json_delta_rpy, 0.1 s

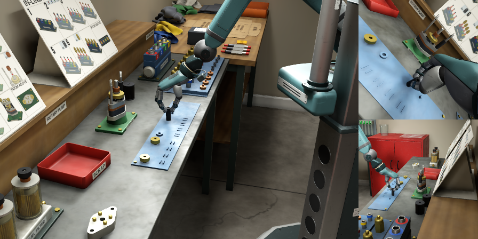R 235 543 850, 0 0 -100, 33 94 0, 9, tips 15 36 123, 21 59 125, 4 60 124. Base. Camera -1128 938 1472, 86 -28 -42, -29 -96 3

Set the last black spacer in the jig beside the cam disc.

{"arm": {"position": {"x": 0.0, "y": 0.1, "z": 2.3}, "grip": 0.00, "middle": {"middle_x": 0.8, "middle_y": -0.9, "middle_z": -0.3}}}
